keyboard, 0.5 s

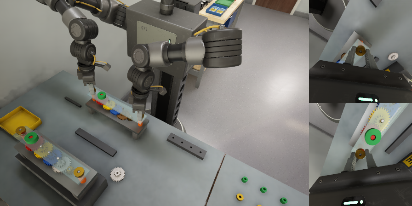R -248 640 666, 0 100 0, 25 0 -97, 28. L -16 640 527, 0 100 0, -8 0 -100, 29. Base. Camera 774, 5 73 68, 100 -7 0

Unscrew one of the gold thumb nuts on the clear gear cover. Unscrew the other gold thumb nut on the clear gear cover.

R> q63 x28 L> s1 q63 x28
